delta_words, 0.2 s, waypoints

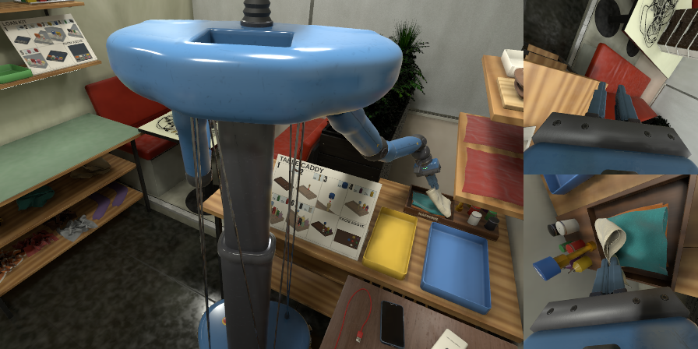R 790 802 1115, 50 82 -29, -71 58 41, 3. L -210 616 1329, 8 79 61, 10 -62 78, 20. Base. Camera 915, 1 56 83, 100 -2 0

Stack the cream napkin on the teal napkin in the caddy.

R left 25 down 26 away 15 ccw 1 tipright 1 close 3 L down 1 tipaway 0 B500500500
